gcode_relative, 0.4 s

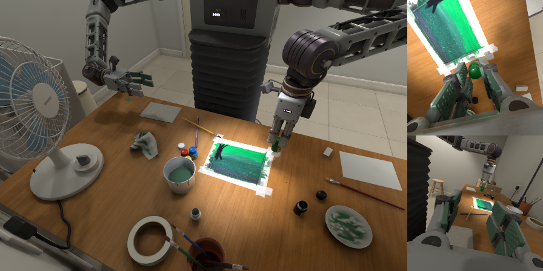R 457 -208 133, 0 100 0, 100 0 -1, 58. L 529 297 121, 0 0 -100, -99 13 0, 22. Camera 962 266 525, -63 -30 -72, -40 92 -3

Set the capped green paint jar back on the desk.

T1 G91 G1 X0.0 Y0.3 Z0.0
T2 G91 G1 X4.4 Y27.4 Z-52.1 A0.0 B0.0 C0.0 S0.3
